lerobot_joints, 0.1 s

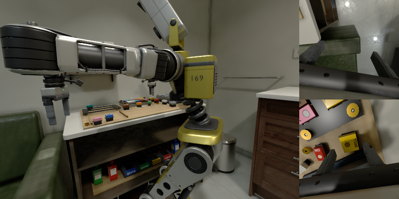R joints 89 60 -92 49 -89 88 -59, 497 -542 889, 0 0 -100, 75 -66 0, 63. L joints 103 74 -100 107 -86 91 -107, 403 364 927, 0 0 -100, -65 76 0, 110. Torso joints 356. Base. Camera -172 624 1075, 50 -84 -18, -86 -51 -4
{"right_j1.pos": 89.3, "right_j2.pos": 59.7, "right_j3.pos": -91.7, "right_j4.pos": 49.0, "right_j5.pos": -88.8, "right_j6.pos": 88.0, "right_j7.pos": -59.2, "right_grip.pos": 58, "left_j1.pos": 102.7, "left_j2.pos": 73.9, "left_j3.pos": -100.0, "left_j4.pos": 106.9, "left_j5.pos": -86.0, "left_j6.pos": 91.1, "left_j7.pos": -106.7, "left_grip.pos": 100, "t1.pos": 355.9, "forward.pos": 0.0, "left.pos": 0.0, "turn_left.pos": 0.0}

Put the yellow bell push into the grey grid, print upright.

{"right_j1.pos": 88.6, "right_j2.pos": 59.3, "right_j3.pos": -91.8, "right_j4.pos": 48.6, "right_j5.pos": -88.8, "right_j6.pos": 87.3, "right_j7.pos": -61.0, "right_grip.pos": 58, "left_j1.pos": 102.7, "left_j2.pos": 74.0, "left_j3.pos": -100.0, "left_j4.pos": 106.9, "left_j5.pos": -86.0, "left_j6.pos": 91.1, "left_j7.pos": -106.7, "left_grip.pos": 100, "t1.pos": 355.9, "forward.pos": -0.1, "left.pos": 0.0, "turn_left.pos": 0.0}
